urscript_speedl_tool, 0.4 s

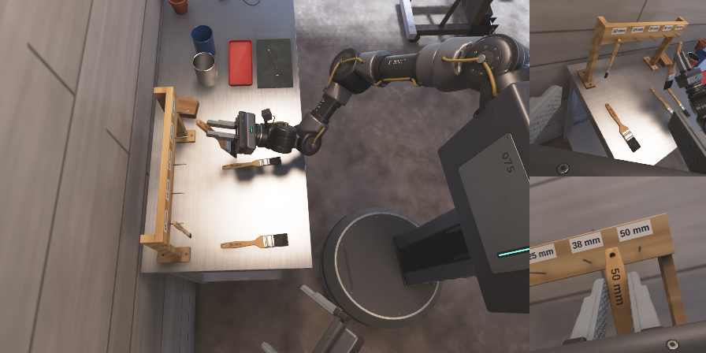R -152 856 447, -94 -34 -2, -3 1 100, 21. L 37 681 -27, -67 47 57, 60 -12 79, 110. Camera 1052, -1 94 34, 100 1 0

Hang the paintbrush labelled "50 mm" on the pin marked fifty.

speedl(in_tool([0.005, 0.032, 0.018, 0.02, 0.22, -0.01]), a=5) # right
rq_move(255) # right
speedl(in_tool([0.000, 0.000, 0.000, 0.00, 0.00, 0.00]), a=5) # left
rq_move(0) # left
